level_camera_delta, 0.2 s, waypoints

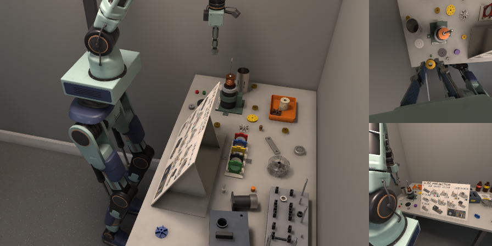R 125 853 1442, 1 100 0, -7 0 -100, 28. Base. Camera 1109, 0 66 75, 100 0 0

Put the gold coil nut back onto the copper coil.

R523464474500487500472 B500500500
